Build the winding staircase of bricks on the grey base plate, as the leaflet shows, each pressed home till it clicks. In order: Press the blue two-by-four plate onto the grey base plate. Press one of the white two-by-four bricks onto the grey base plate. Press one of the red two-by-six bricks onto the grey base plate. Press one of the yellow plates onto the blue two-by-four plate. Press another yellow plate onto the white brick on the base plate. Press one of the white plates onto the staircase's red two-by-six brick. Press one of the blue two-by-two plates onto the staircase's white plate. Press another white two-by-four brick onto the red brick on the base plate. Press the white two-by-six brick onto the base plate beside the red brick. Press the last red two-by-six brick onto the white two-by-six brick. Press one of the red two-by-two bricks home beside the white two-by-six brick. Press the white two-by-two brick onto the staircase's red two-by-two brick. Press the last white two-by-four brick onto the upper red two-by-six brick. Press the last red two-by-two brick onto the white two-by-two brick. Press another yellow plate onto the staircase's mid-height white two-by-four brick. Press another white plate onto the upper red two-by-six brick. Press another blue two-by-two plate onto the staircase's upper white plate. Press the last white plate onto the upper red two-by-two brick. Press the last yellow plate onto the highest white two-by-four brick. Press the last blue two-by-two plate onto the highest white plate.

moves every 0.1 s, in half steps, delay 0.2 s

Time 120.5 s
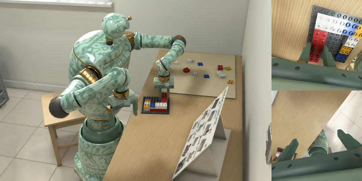C534 R476732538500600500415500448110e410706532 L528777638500600498401500511032e556722707

hold
hold
L498506502
L498500502500500502510
L498498502
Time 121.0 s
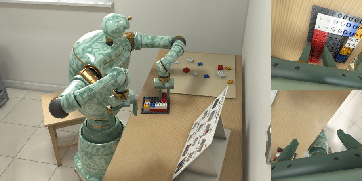C534 R476732538500600500415500448110e410706532 L528777638500600498401500511031e556723707

hold
hold
L500496500
L500488500
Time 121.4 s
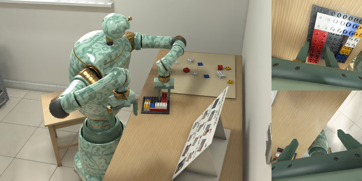C534 R476732538500600500415500448110e410706532 L527777638499600498401499511041e556723707

L500480500
L500474500
L500476500
L500484500
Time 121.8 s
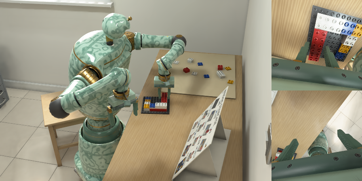C534 R476732538500600500415500448110e410706532 L528774638499600498401499511041e556721707

hold
hold
L500500500500500500460
hold
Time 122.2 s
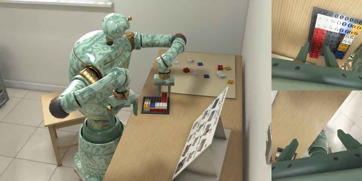C534 R476732538499600500415500448110e410706532 L528772638499600498401499511041e556719707

hold
L498500502
hold
L500504502
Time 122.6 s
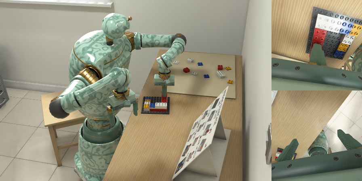C534 R476732538500600500415500448110e410706532 L528772638499600498401499512000e556719707

L500508500
L500514500
L498516500
L498520500
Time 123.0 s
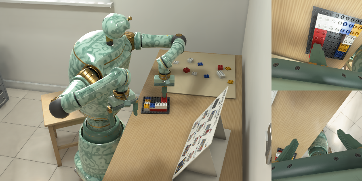C534 R476731538500600500415500448110e410706532 L528773638499600498401499511000e556720707

L498528502502500500500
L498534502
L498532500
L498534500
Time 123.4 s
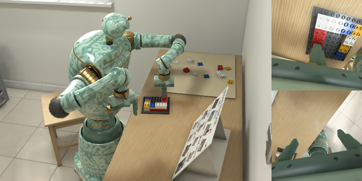C534 R476732538500600500415500448110e410706532 L528774638500600498401500511000e556720707

hold
hold
L498512502
L500490502
L503480510
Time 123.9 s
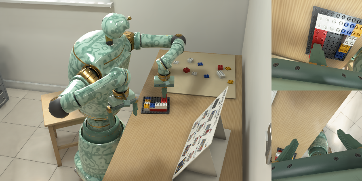C534 R476732538499600500415500448110e410706532 L528774638500600499401500511000e556720706

L509474522498502500500
L522480549498510500500
L536486574500518500540
L545492592502526500540
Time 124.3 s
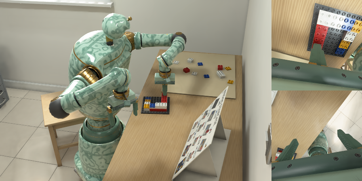C534 R476732537500600500415500448110e410706532 L530770643500600498401500514000e556717713

L547496599502534500538
L547498599500538500500
L549498599502538500500
L549498599502538500500
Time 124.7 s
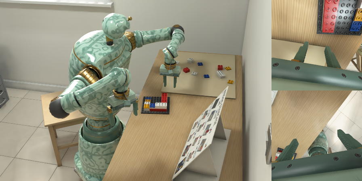C534 R476732538500600500415500448110e410706532 L541769663500600498407500537046e554714736

L549500601502538500500
L547500599502538500500
L549500599502538500500
L549500599502538500500
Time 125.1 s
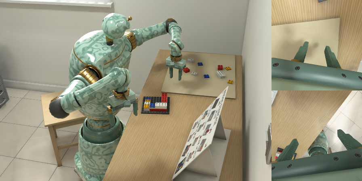C534 R476732538500600500415500448110e410706532 L553769686500600499423501564046e545713758

L549500599502538500500
L551502599500538500500
L551506599500536500500
L547514597502530500500
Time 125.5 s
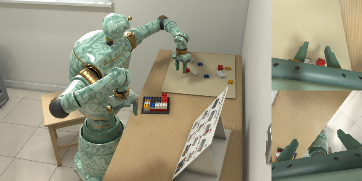C534 R476732538500600500415500448110e410706532 L564769707499600498443501582046e533715773

L544522586502520498500
L531528562502510498500
L518528535
L507516512
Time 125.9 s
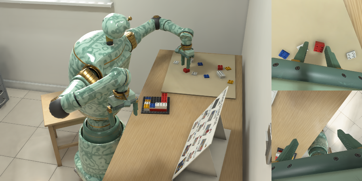C534 R476732538500600500415500448110e410706532 L572774723500600499454501589046e525718780

hold
hold
L502504502
L502512504
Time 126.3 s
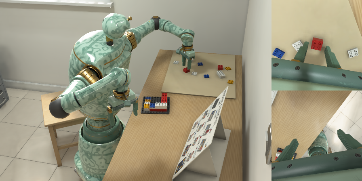C534 R476732538500600500415500448110e410706532 L572776724500600500454500589046e525718780

L502522502
L500526502
L500524500
L500516500
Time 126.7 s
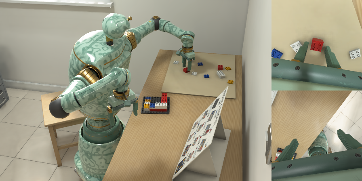C534 R476732538500600500415500448110e410706532 L573780724500600500454500589046e525719780

hold
L498502500
hold
hold
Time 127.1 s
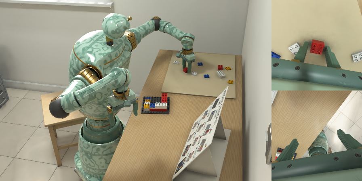C534 R476732538500600500415500448110e410706532 L573782724500600500454500589046e525719780

L500498502500500500474
hold
hold
hold
L498498500
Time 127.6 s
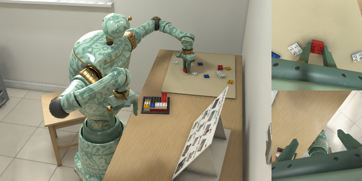C534 R476732538500600500415500448110e410706532 L573782724500600500454500589031e525719780

L498484498
L494466492
L479450471500502500500
L463444446500506500500
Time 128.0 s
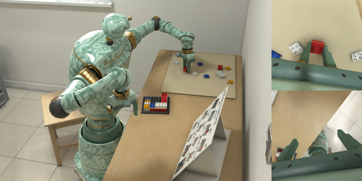C534 R476732538499600500415500448110e410706532 L572777723500600500454500589031e525719780

L450454425500514502500
L444472415500520502500
L440486411500522500500e544480458
L439494409500522500500
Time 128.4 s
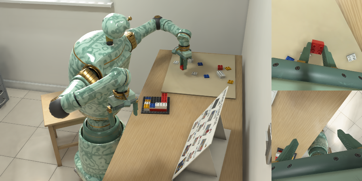C534 R476732538499600500415500448110e410706532 L563769709500600500462500593031e530716775

L439496409498524502500
L439500409498524502500
L437500407498524500500
L437500407498524502500
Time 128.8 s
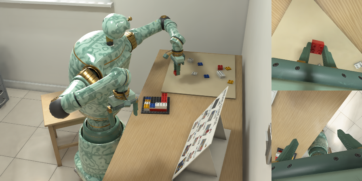C534 R476732538499600500415499448110e410706532 L548769687500600500481500598031e541712762

L439500407498524502500
L441500409498524500500
L439500407498524500500
L437500407498524502500
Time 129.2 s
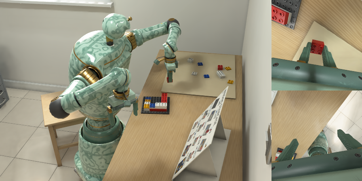C534 R476732538499600500415499448110e410706532 L536768670500600500496500600031e552711742

L441502409498520502500
L446504419498514502500
L461508442498508500500
L478510465
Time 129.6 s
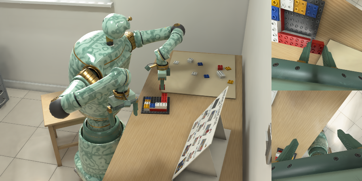C534 R476732537499600500415499448110e410706532 L522769650499600500511500599031e556710718

L491508486
hold
hold
hold
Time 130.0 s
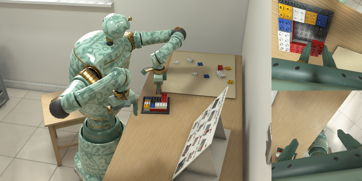C534 R476732538499600500415500448110e410706532 L520771647499600499511501599031e556711712

L498504500
L498510500
L500516502
L500522502
L500526500
